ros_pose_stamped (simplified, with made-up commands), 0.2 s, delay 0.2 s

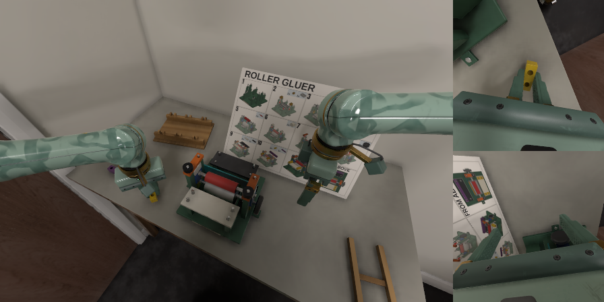R 421 -203 132, 0 0 -100, -90 43 0, 110. L 445 219 35, 0 0 -100, -36 93 0, 17. Base. Head 0 49. Camera 168 0 535, 66 0 -75, 0 -100 0
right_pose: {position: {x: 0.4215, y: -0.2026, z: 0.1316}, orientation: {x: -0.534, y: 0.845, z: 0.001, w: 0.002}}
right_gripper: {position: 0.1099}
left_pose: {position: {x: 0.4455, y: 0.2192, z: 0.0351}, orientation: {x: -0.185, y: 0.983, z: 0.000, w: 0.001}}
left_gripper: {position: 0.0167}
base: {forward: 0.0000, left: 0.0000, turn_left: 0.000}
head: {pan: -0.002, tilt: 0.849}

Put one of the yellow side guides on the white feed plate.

right_pose: {position: {x: 0.4212, y: -0.2028, z: 0.1318}, orientation: {x: -0.534, y: 0.845, z: 0.001, w: 0.002}}
right_gripper: {position: 0.1100}
left_pose: {position: {x: 0.4335, y: 0.1793, z: 0.1324}, orientation: {x: 0.002, y: 1.000, z: 0.003, w: -0.003}}
left_gripper: {position: 0.0012}
